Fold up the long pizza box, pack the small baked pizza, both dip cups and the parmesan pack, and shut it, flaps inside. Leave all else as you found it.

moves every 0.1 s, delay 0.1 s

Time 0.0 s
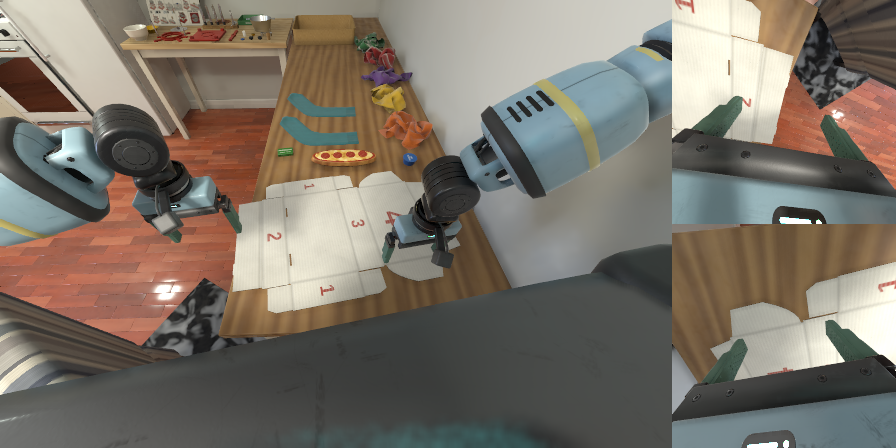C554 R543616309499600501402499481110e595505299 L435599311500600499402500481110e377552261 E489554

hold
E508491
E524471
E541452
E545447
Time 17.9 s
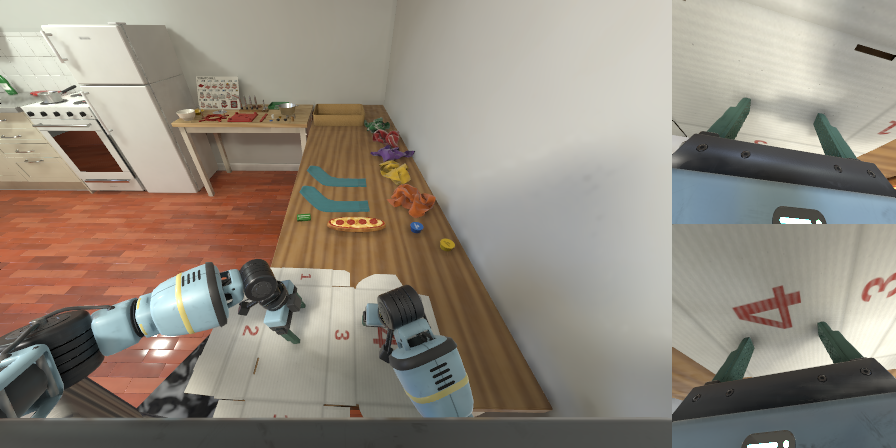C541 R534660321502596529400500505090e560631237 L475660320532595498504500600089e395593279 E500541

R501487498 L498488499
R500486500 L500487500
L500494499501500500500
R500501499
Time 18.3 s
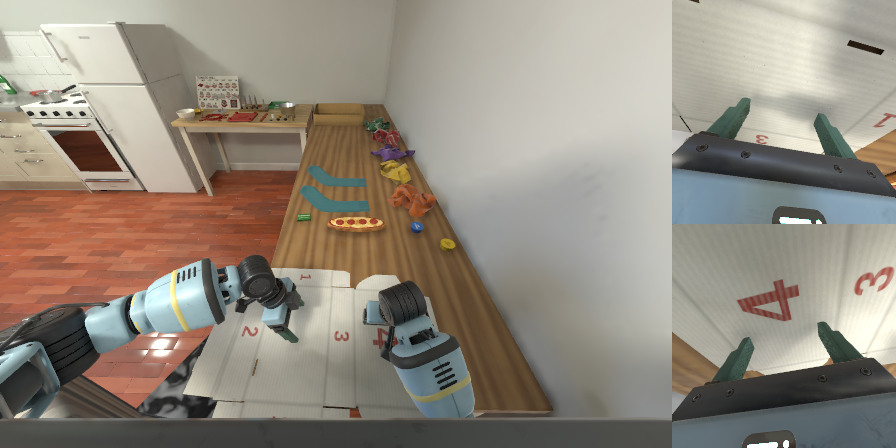C541 R534656320502596528400500505090e560631237 L474656319531595498505500600090e393592279 E500541

hold
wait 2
L500502500
R500502499
hold
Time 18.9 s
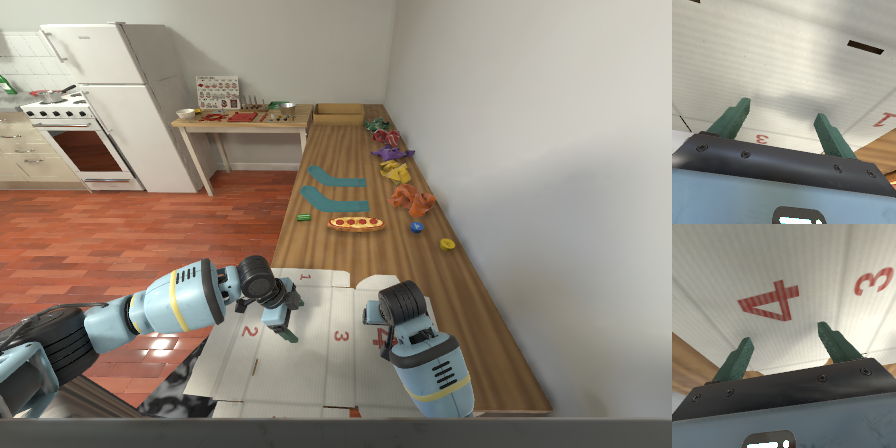C541 R534656320502596528400500505090e559631238 L474656319531595499505500600090e393592279 E500541

hold
hold
R519496492500500501503 L524495493500500497504e510502506
R537490483501500502507 L548488486500500494508e521506511
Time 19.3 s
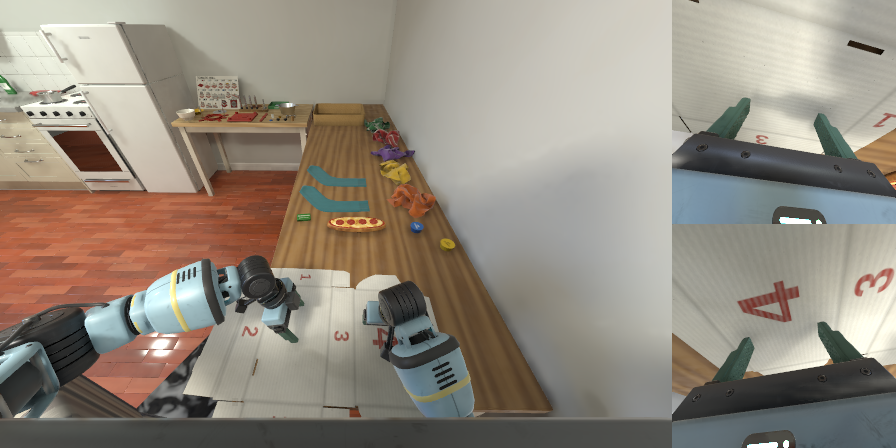C541 R534656319501596528400500505090e560631237 L475656319531595499505500600090e393592279 E500541

R545488480502500503500 L559485484500500493500
R545489480502499502503 L558486484499500494500
R544488480501499502500 L557491486499500494500
R540489482501500502500 L555497490500500495500
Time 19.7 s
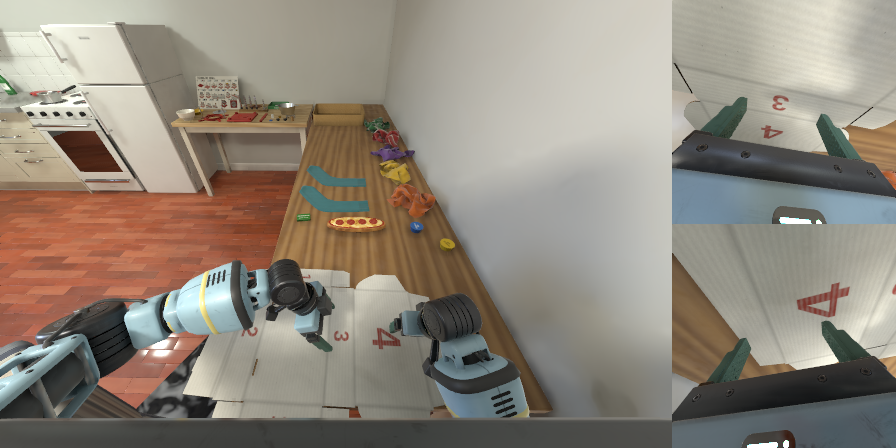C541 R553650311498595530400496504100e571632228 L500650312540592498505500600098e404595283 E500541

R525494489 L552506493500500497500
R508498496 L545514495500500499503
L532522497
L519524499
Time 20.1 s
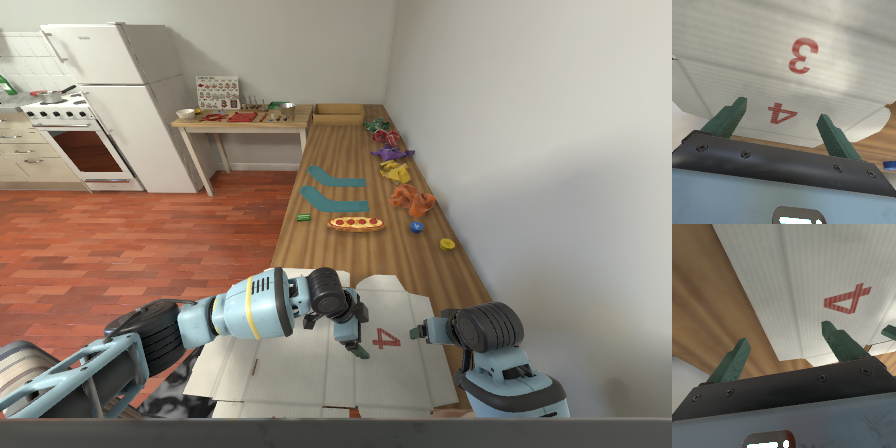C541 R562648307496595531400495505100e577631222 L522655309543590498505500600101e425601286 E500541

L509518500
L503511500
L499508500
R500501500 L498509500
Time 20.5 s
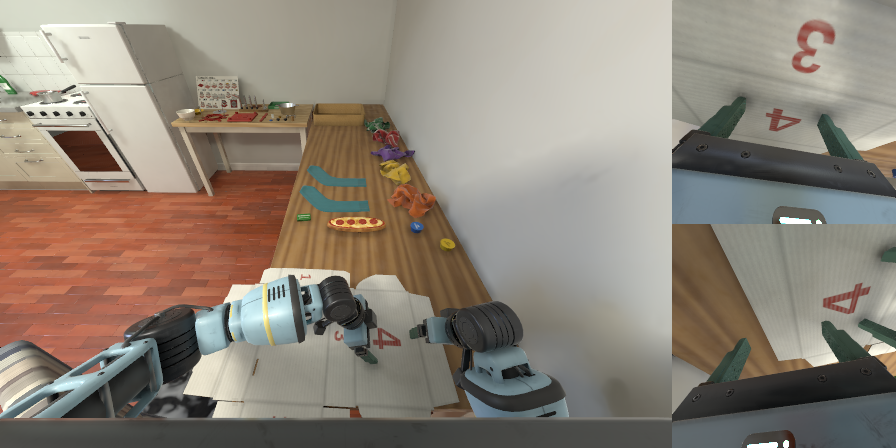C541 R562648307497595531400495505100e577631223 L525659309544590498505500600101e428603285 E500541

L498509500
hold
hold
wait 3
R501499502
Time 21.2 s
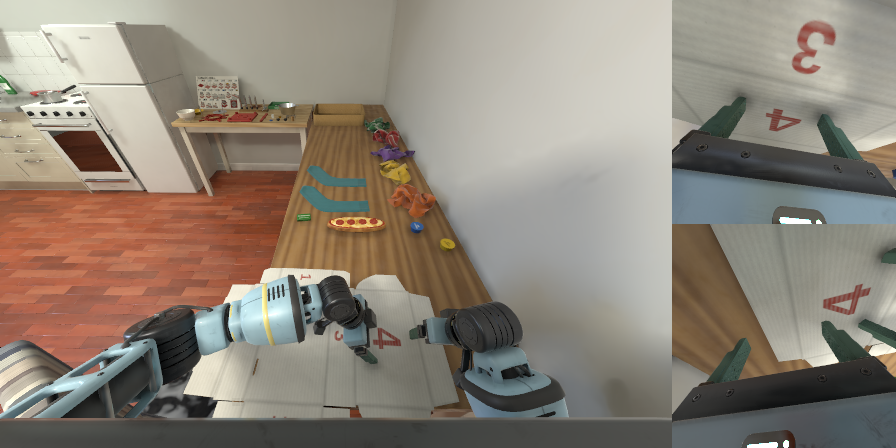C541 R562648307497595531400495505100e577631222 L525660309544590497505501600101e428603285 E500541

hold
hold
hold
R500511501500500501503 L498512500
R499521501500499501506 L498515500
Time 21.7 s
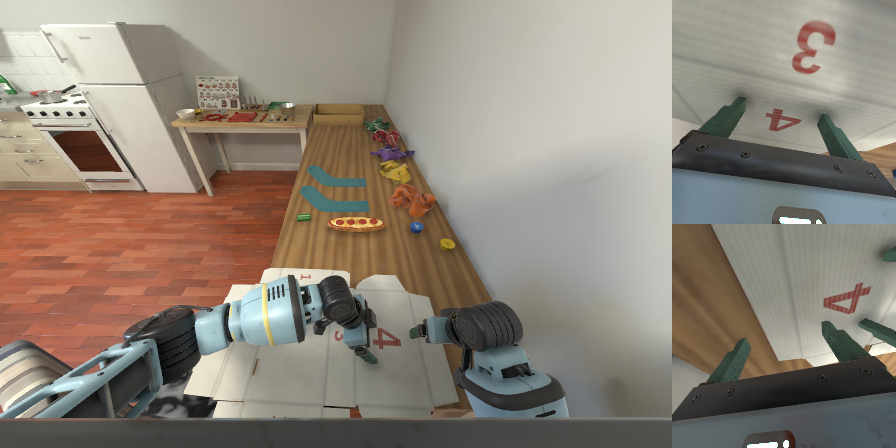C541 R562648307497595531400495505100e577631223 L525660309544590497505501600101e428603285 E500541

R499526500
R499524501500500501500
R499519501
R500511501
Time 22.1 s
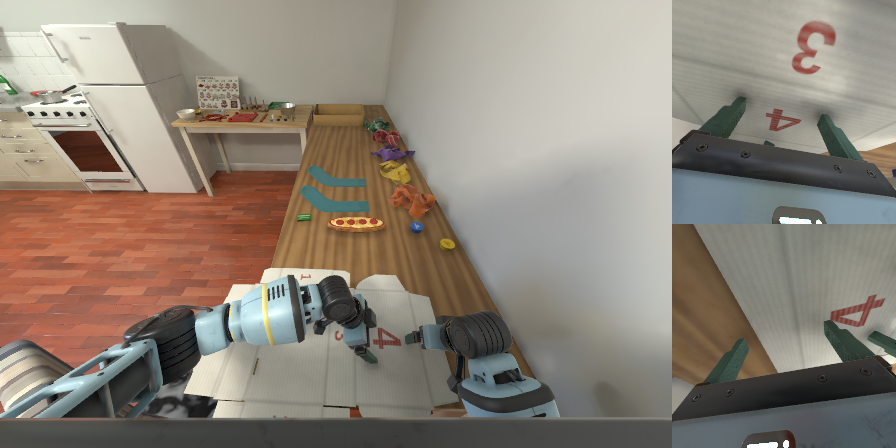C541 R562658307495595531400494504106e577631219 L525660309545589497505501600101e428603285 E500541

R500505501
hold
hold
R495503501
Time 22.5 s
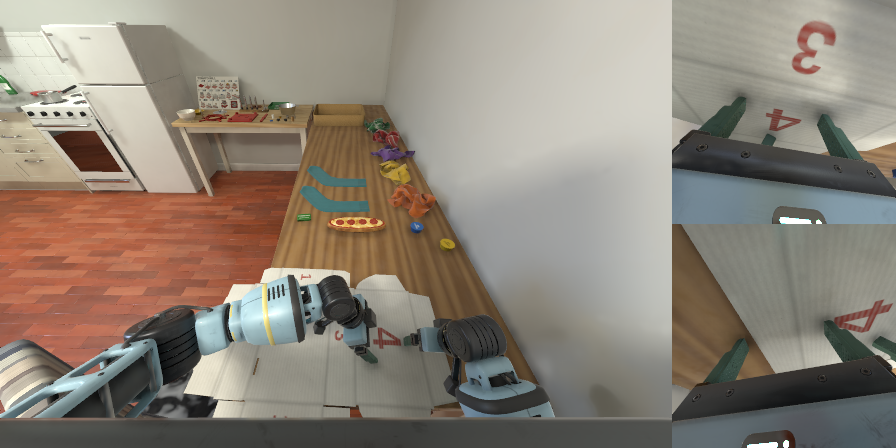C541 R562660307496595531400495504106e577631218 L525660310545589497505501600101e429603286 E500541

R490502501
R487502501
R486501501 L498516500
R489498501
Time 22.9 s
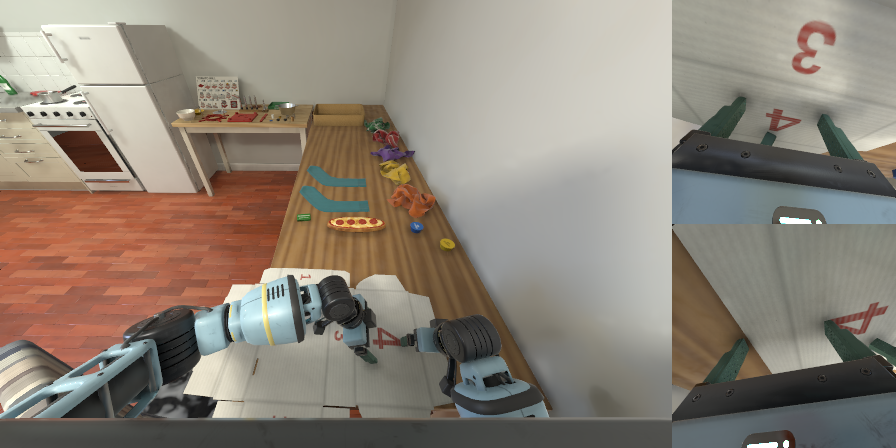C541 R559660307497595531400495504107e576632218 L525660309545589497505501600101e428603285 E500541

R493495501500500503495
R491489501
R489485501500500502492
R484482502
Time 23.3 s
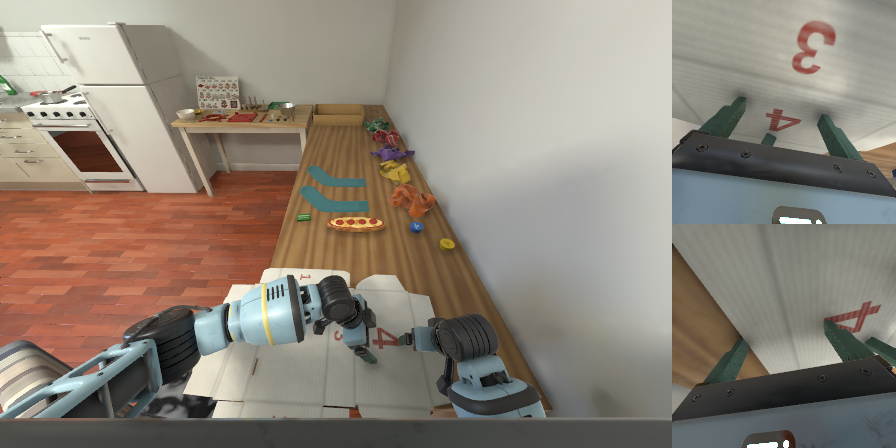C541 R558658307497595531400496505106e574632219 L524660309545589497505501600101e428603285 E500541

R479482502500499502485
R479483501
R479489501499499504475
R481496501499499506500
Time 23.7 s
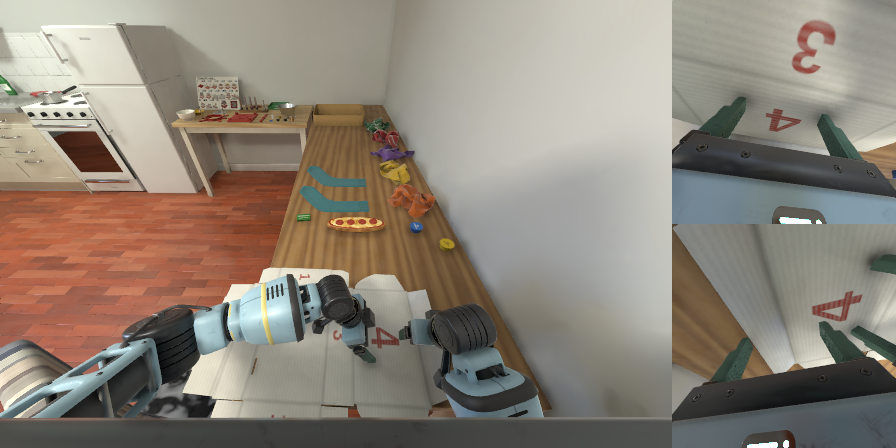C541 R555649308500595532400499505093e572632224 L524660310544590497505501600101e428603286 E500541

R479503501499498509471
R481510501499498511500
R483517501499498512482
R487524501499498510500
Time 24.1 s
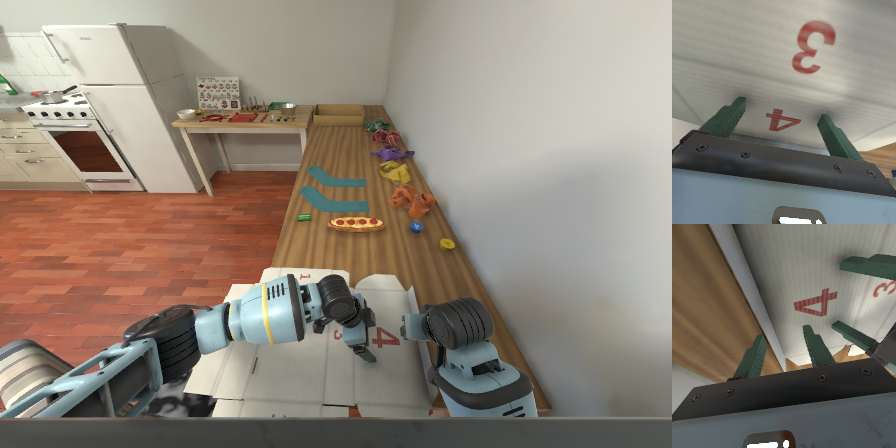C541 R549645308494594533400492504043e569632226 L525660310545589497505501600101e429603286 E500541

R493527501498499508492
R500529501498500507500
R498515503500499507500
R498508501
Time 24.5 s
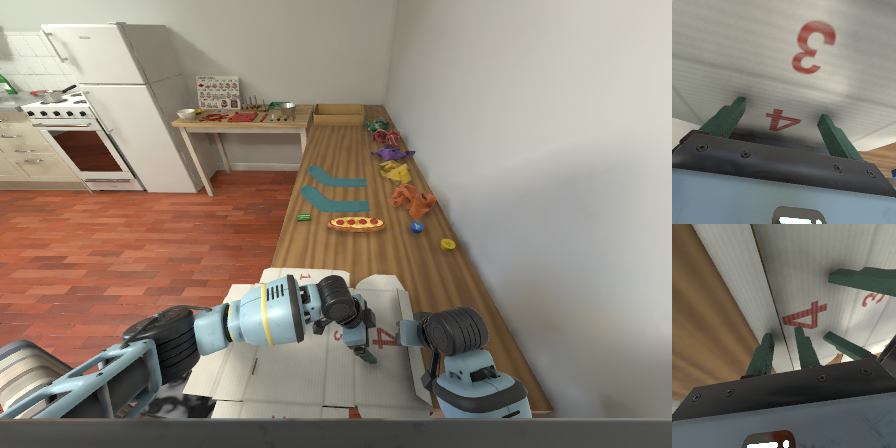C541 R545653307483593532402482502030e568632220 L524659309544590497505501600101e428603285 E500541

hold
R500502501500500501500
hold
R501500501501500500520
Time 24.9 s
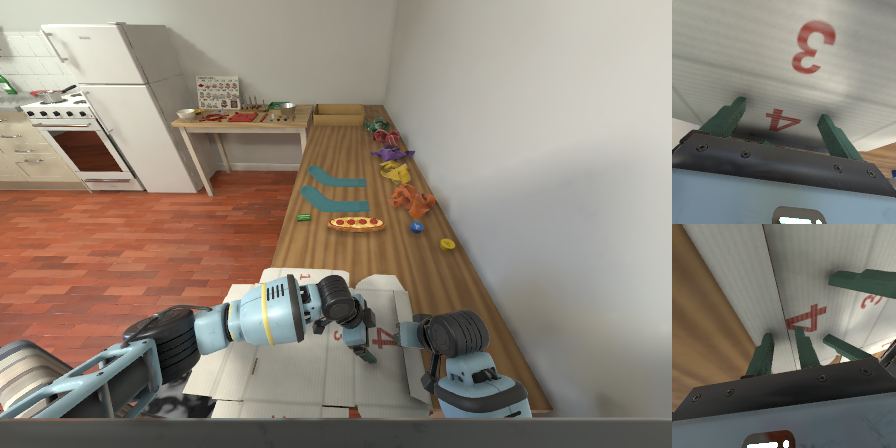C541 R544654308481593532402480502030e568632220 L524660310544590497505501600101e428603286 E500541

R501489501503501496500
R503478501506502493528
R509472501507502493500
R512473504505499494505
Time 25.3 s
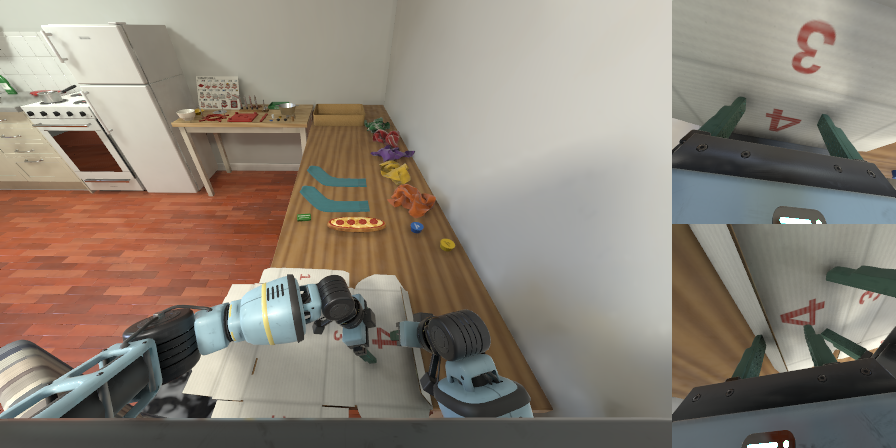C541 R545649308487592537401485502060e568632220 L524660310544590497505501600101e428603285 E500541

R504484522501488493500
R492497542497476492507
R487505550494468491500
R488508547494465492510
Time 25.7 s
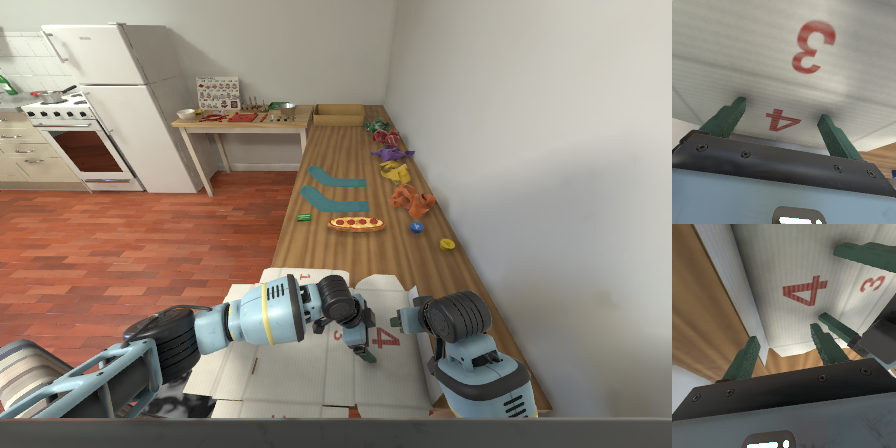C541 R545642319490593536402497479072e574630241 L524660310544590497505501600101e428603286 E500541

R490511542494461494500
R491513539493458496511
R492514537494456498500e506475548
R493516535495455500511e501473545
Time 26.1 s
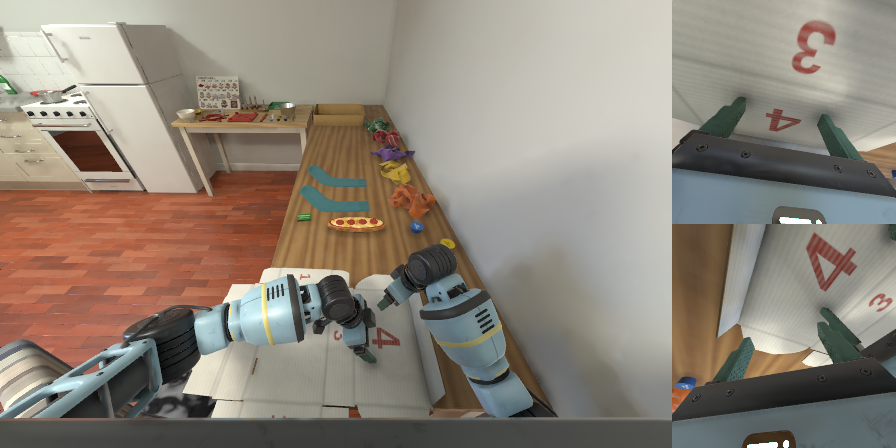C541 R541646335483596520425501434093e578623258 L524660310544590497505501600101e428603286 E500541

R494517532496457502500
R495518529496462503500
R496522522498472504500
R497523514499482504500
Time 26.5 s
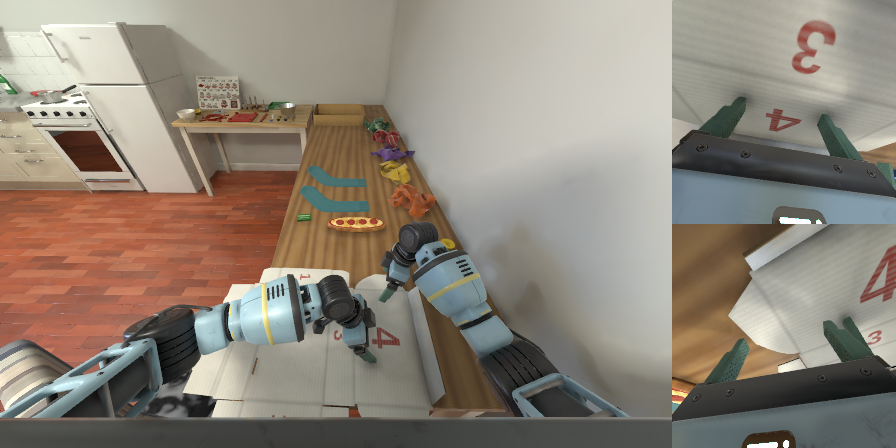C541 R538653349475597500478494403104e577611277 L524660310544590497505501600101e428603286 E500541

R499520506500491502500
R500513503
hold
R500506500499500500503
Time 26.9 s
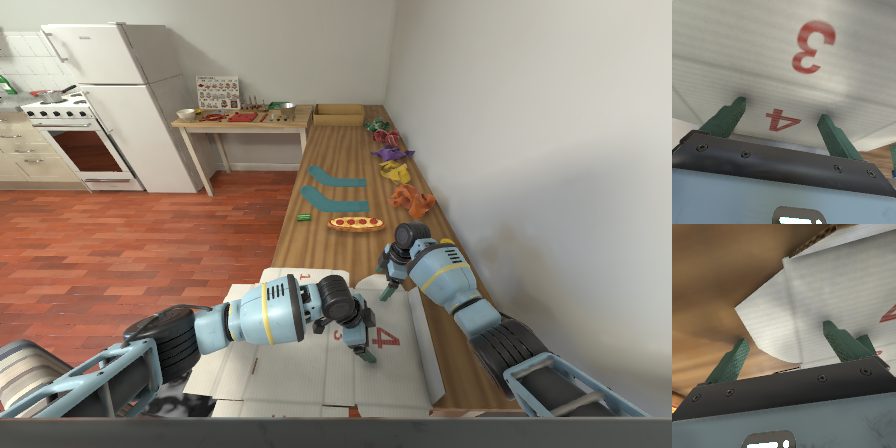C541 R537659353472596495496494400103e575607282 L524660310544590497505501600101e428603286 E500541

hold
R500506501
hold
hold
R500504496
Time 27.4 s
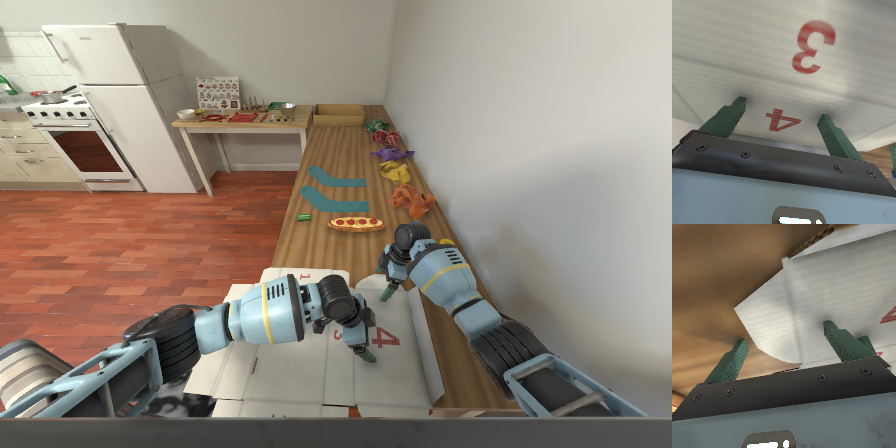C541 R537659353472596496496494400105e575607282 L524660310544590497505501600101e428603286 E500541

R500502492
R499502489
R499501488
R500499492
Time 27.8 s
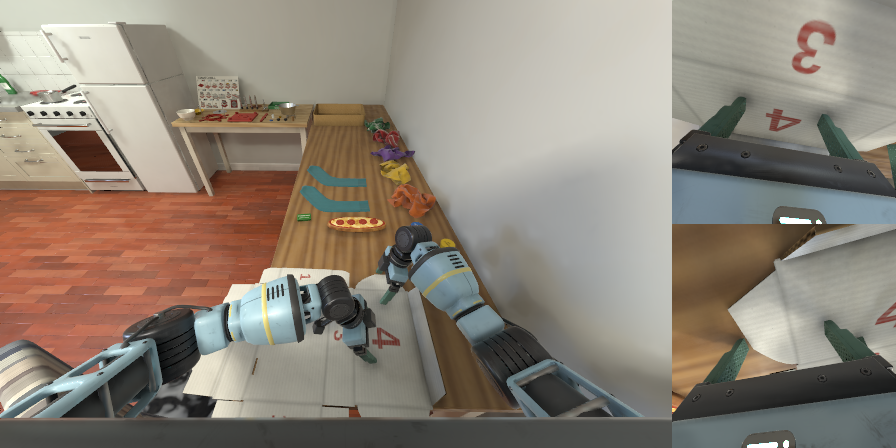C541 R537659350472596496496495400106e576609279 L525660309544590497505501600101e428603285 E500541

R500497493498500500494
R500492491
R500488489498500500491
R498486485
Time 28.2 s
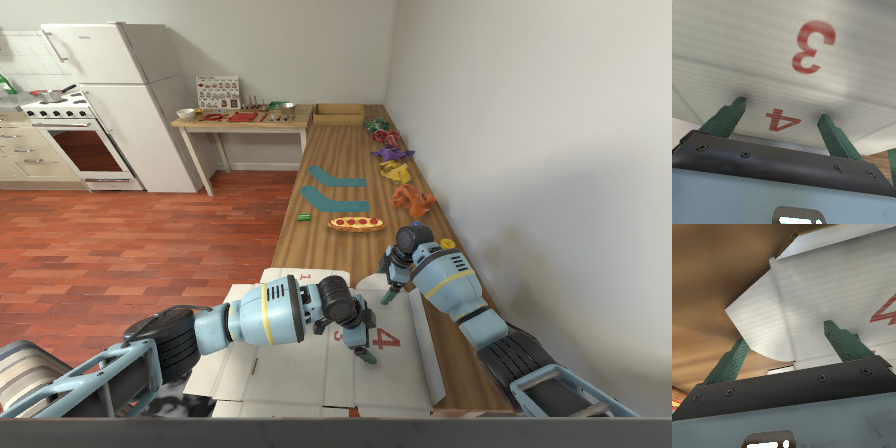C541 R537655349473596498495496400103e578610277 L525660309544590497506501600101e428603285 E500541

R497487482497499501487
R497489482497499501500
R497495482496499500486
R497500481497499500500
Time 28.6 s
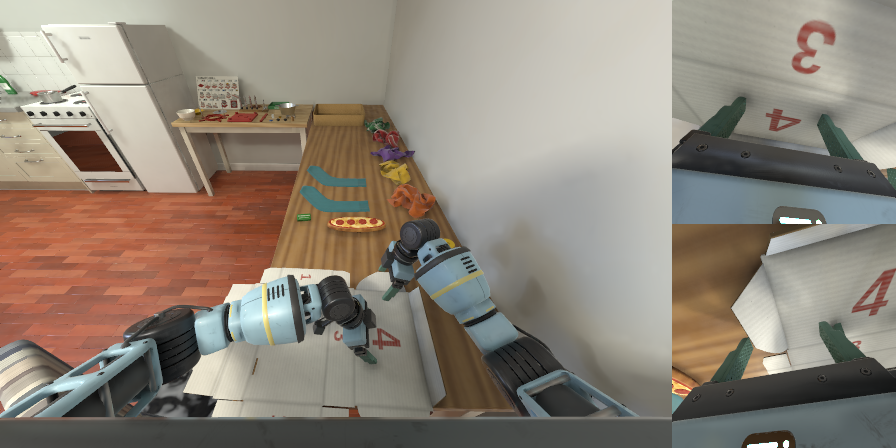C541 R537648346473596500495499400093e580611275 L525660309544590497506501600101e428603285 E500541

R497507476497500501500
R497513474499500501500
R497520473500500500500
R497527474501500500500
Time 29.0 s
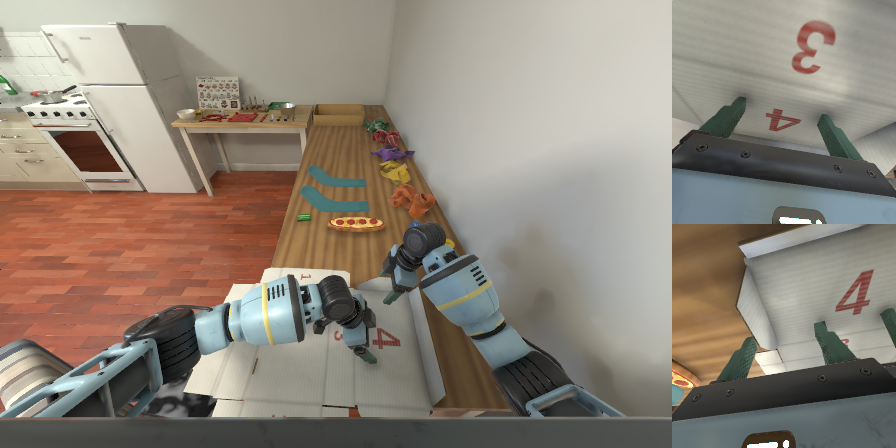C541 R537645339473596505494504400081e583615270 L525660310545589497506501600101e428603286 E500541

R497533477501500500500
R497538481500500500500
R497541487499500500500
R498539497
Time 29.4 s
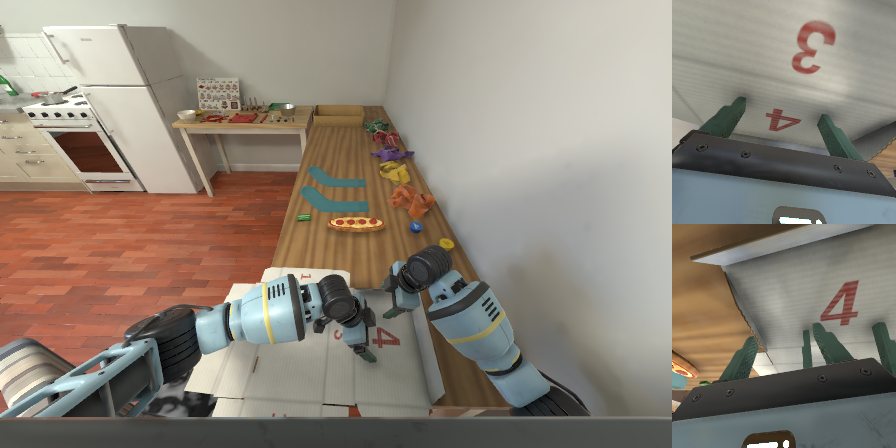C541 R536651330474595518493517402075e588622256 L525660311545589497506501600101e428603287 E500541

R499526504496500501500e493504497
R500509501
L498516501501499501500
hold
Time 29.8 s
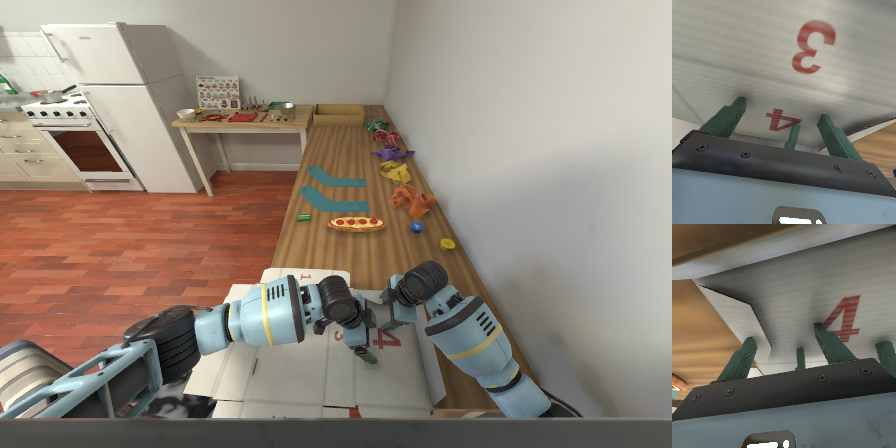C541 R536658329474595515493514401080e587623255 L525660310545589497506501600100e428603286 E500541

hold
hold
R501512500 L499501496
R502515500 L501488489501499502500e497495503
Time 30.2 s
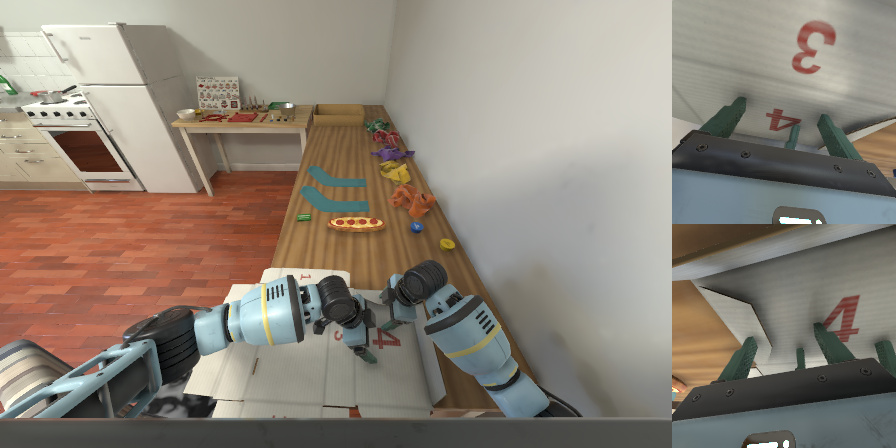C541 R536658328473595515493513401080e587623255 L525660309545589497505501600100e428603286 E500541

R502516500 L509485471503499503500
L515491454505499506503
L518498444505499507500
L519497444505499507500
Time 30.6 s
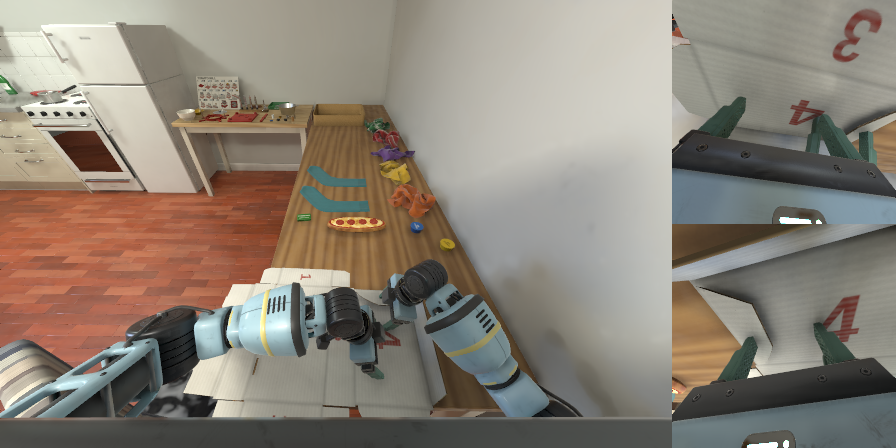C541 R536658329473595514493512401080e587623255 L529655294539592502504496600104e432605285 E500541

L517499447504499507500
L516503453504499506500
L513511464503499505500
L508516476502500503500
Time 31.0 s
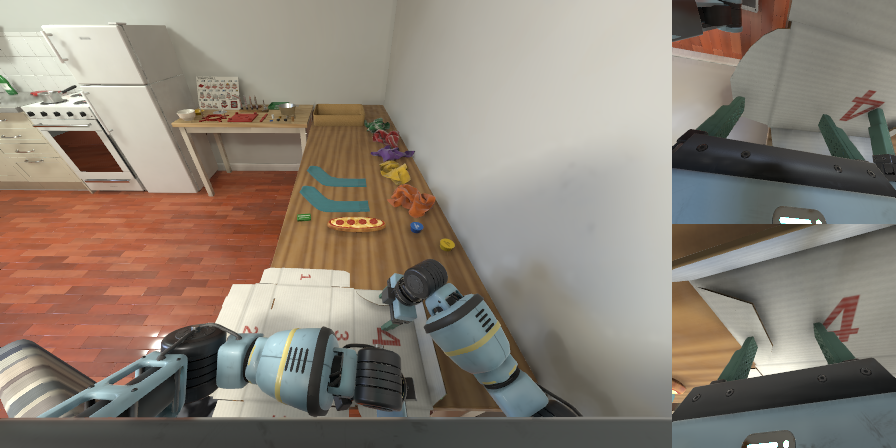C541 R536658329472595513493512401080e586623255 L535655274531595509503490599104e442609281 E500541

L503516489
L501511498
L500507501
hold
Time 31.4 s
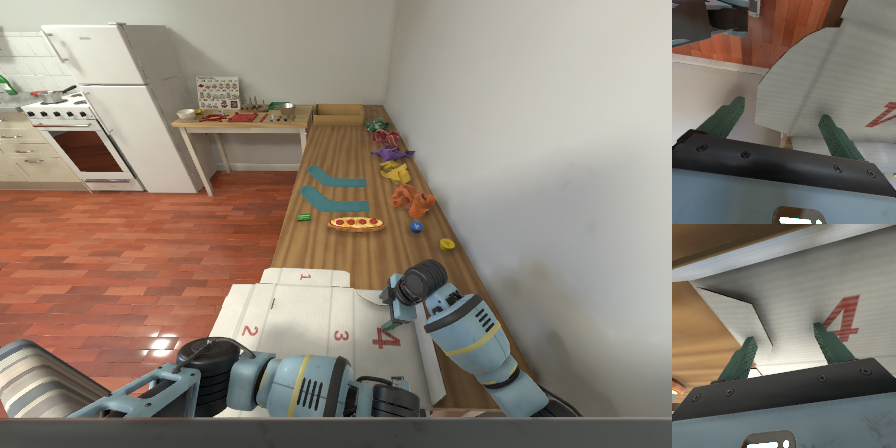C541 R536658329472595513493512401080e586623255 L537660267528595511504487599104e446612277 E500541

hold
hold
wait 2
L501500503
hold
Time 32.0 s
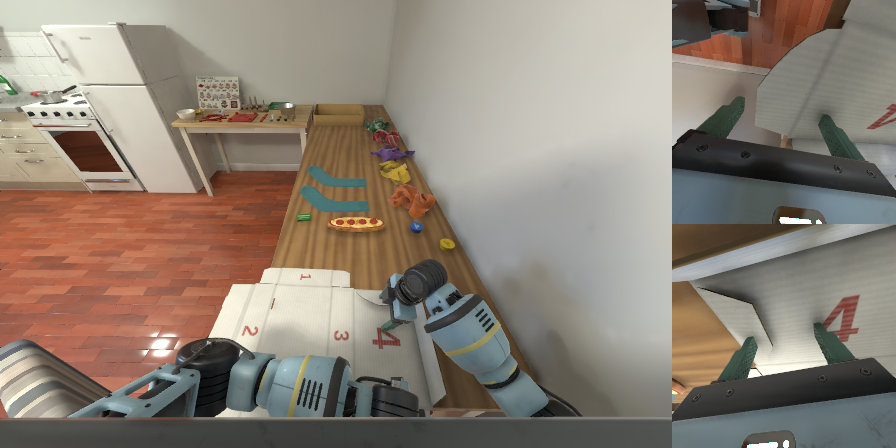C541 R536658329472595513493512401080e586623255 L537661267529595511504488599104e446612277 E500541

hold
hold
L501501506
L501500512
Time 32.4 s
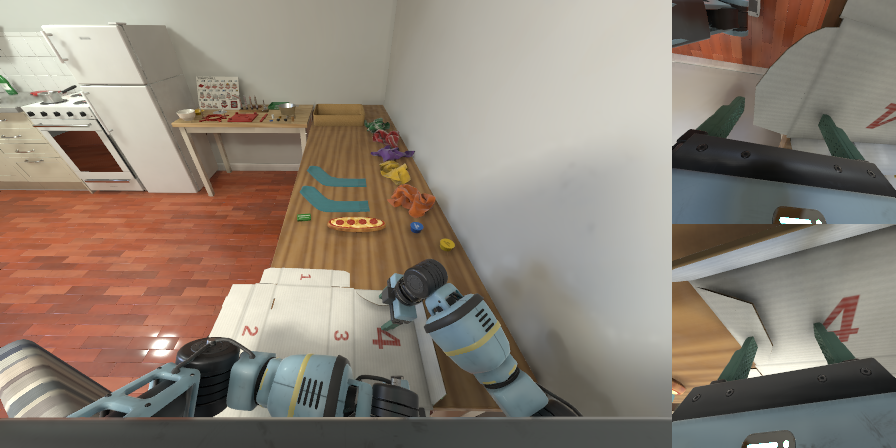C541 R536658329472595513493512401080e586622255 L537661268529595511504488599104e446612277 E500541

L501500514
L501500511
L501498508
L501494509500499500497
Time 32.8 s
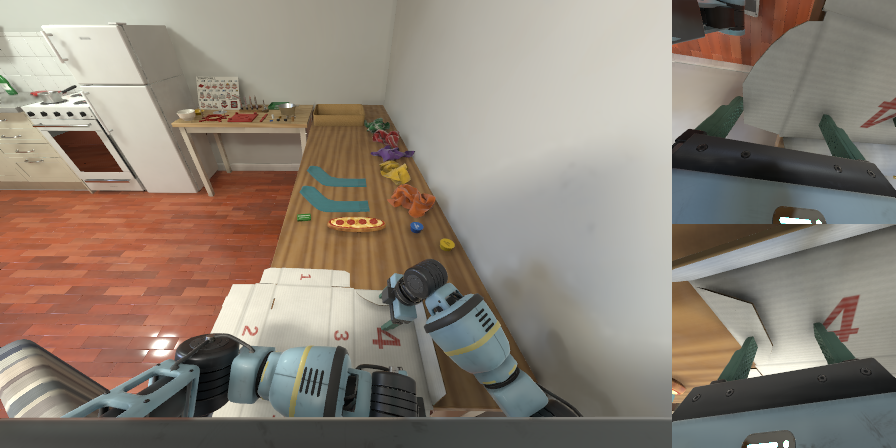C541 R536658329472595513493512401080e586623255 L538660272528595509504489599106e446611279 E500541

L501489510499499500500e501493508
L501486512499499500495
L501483516499499500500
L500482519499499501488
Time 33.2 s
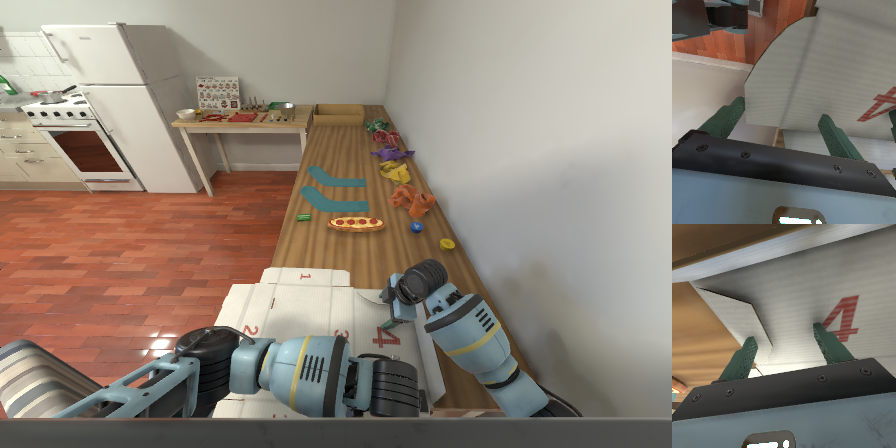C541 R536658329472595514493513401078e586622255 L538655273528596506505492600102e446609281 E500541

L500485519499499501500
L500490518500499501477
L500495516502499500500
L501499516505499500472
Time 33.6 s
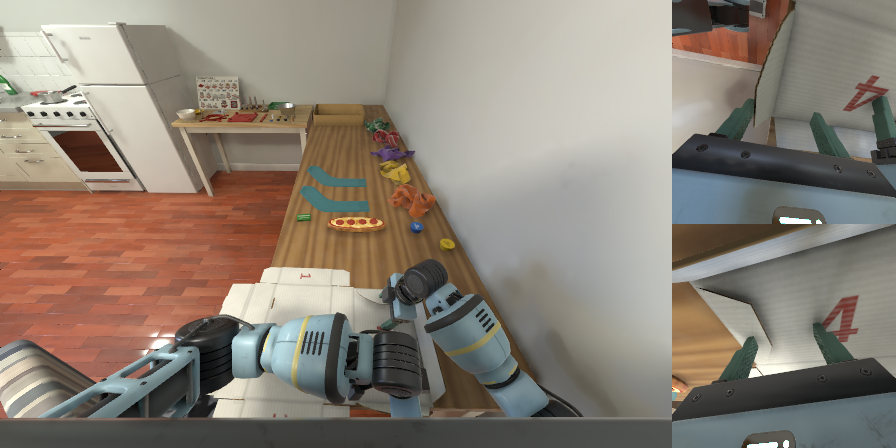C541 R536658329472595514493513401078e587622255 L538648278528596503505496600071e447605284 E500541

L501503514507499500500
L501506512508499499483
L500510512507499499500
L500514512506499500490
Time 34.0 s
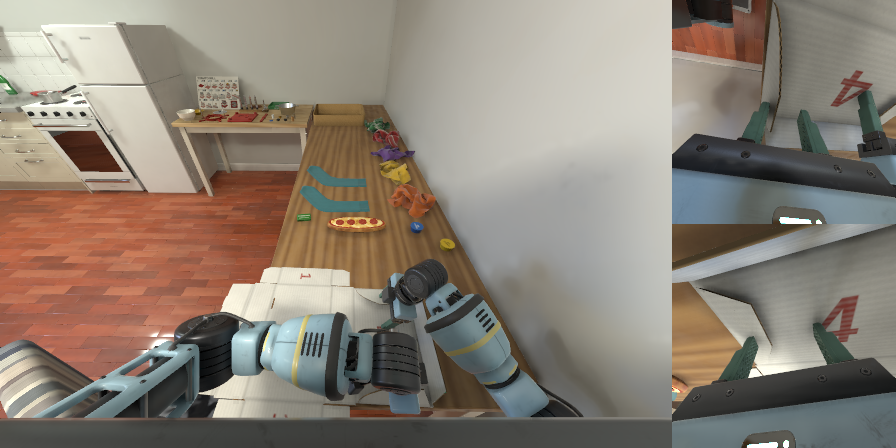C541 R536658329472595514493513401078e587622255 L538649282529595512503487599040e447604285 E500541

L500516509505499500500
L500515507505499500500
L500516505
L500516504
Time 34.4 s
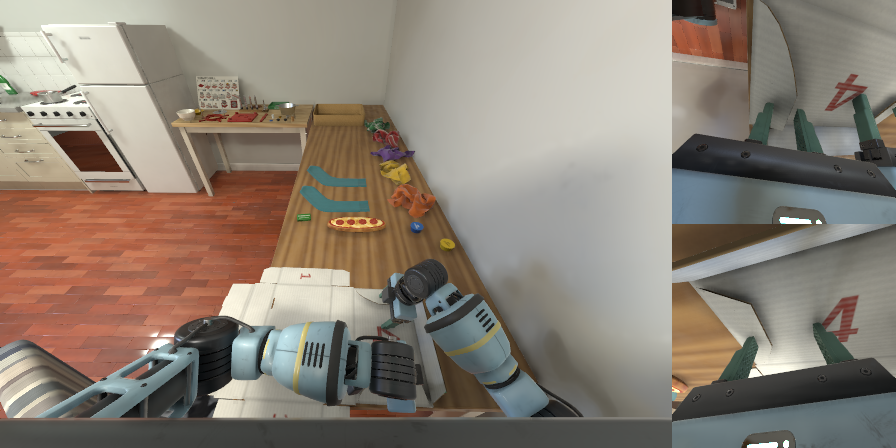C541 R536658329472595514493513401078e587622255 L538655286529594519502480598030e446606283 E500541

L500511502
hold
hold
L500504501
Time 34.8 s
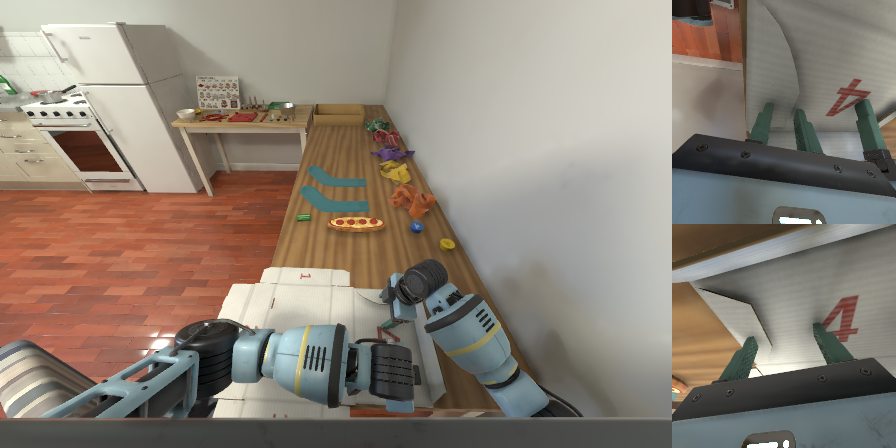C541 R536658329472595514493513401078e587622255 L539658286529594519502479598030e446606283 E500541

hold
hold
R502514496500500499500
R502506494494499499500
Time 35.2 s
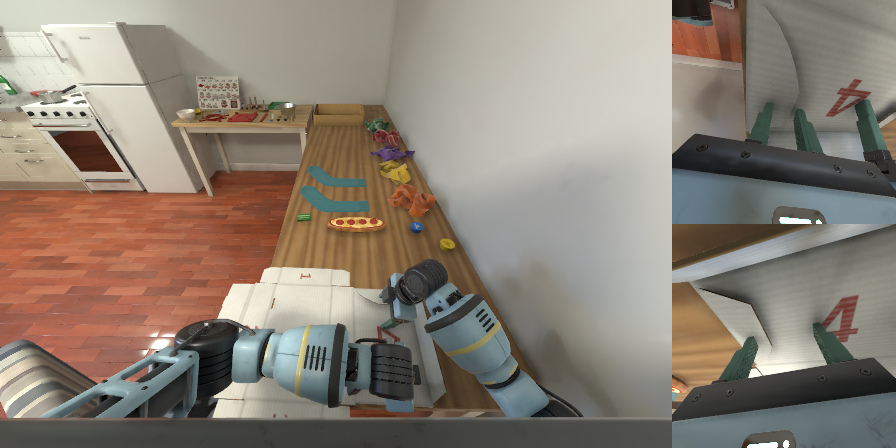C541 R536658329472595514493513401078e587622255 L539658286529594519502480598030e446607283 E500541

R502495496488498499482
R502478512487498500500
R502463531490499501461
R501468536502500500500
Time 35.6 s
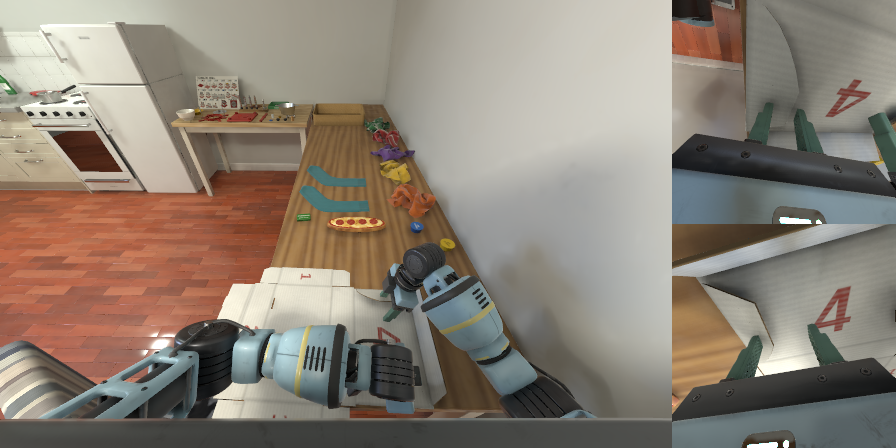C541 R536649334472596497496495400050e583616268 L538658286529594519502480598030e446606282 E500541

R499477531515502499500
R493479516512502501510
R486477503503500503500 L500501499499500500510
R488485499499500503500 L500488499494501500500
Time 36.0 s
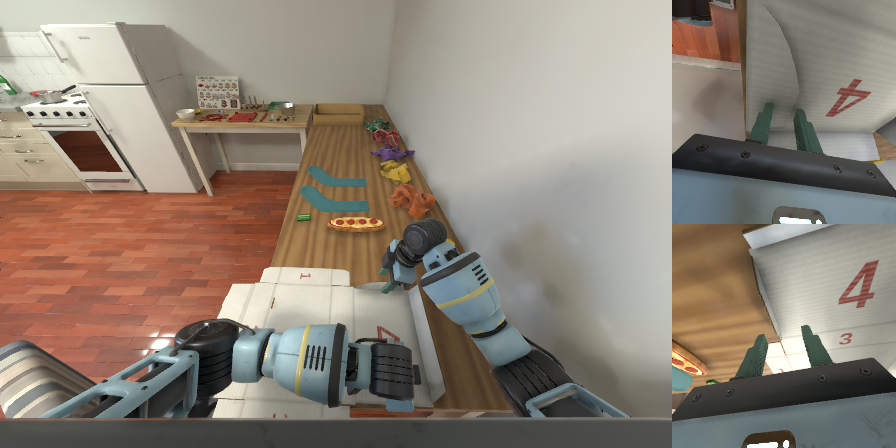C541 R534640342471595510494508401050e582614271 L538658286529594519502480598030e446606282 E500541

L499474496488501501500
R500502500499500500500 L499469486484502501500
L497471478483503501509
L478482489490501501500
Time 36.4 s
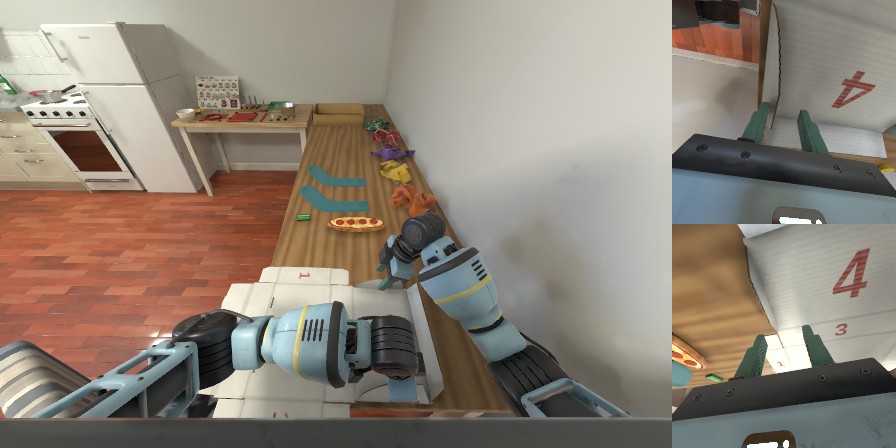C541 R532637342470595509494507400050e581613273 L538647282528596501505498600047e446604285 E500541

R497502495500500500504 L457492505498500500510
R486503477 L447498515501500500500e447495503
R474504458500500500503 L447500518502500500506e447492501
R469505448e501516475 L449503519e448492497
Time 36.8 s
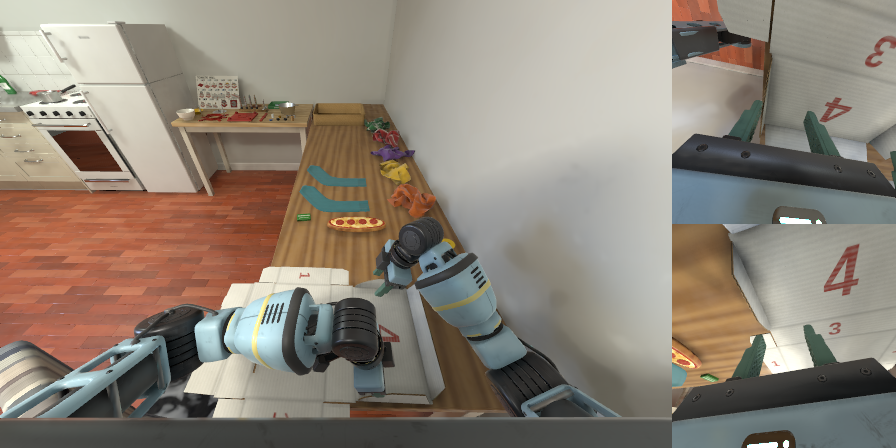C541 R527638333470595509494508400057e580617267 L517643286528596498505501600065e426601286 E500541

R469506447499500500505e505512479 L451506521501500500506
R469506449e500511479 L453508525
R467508449499500501510e491514477 L453510526500500500506
R465509450 L452511527
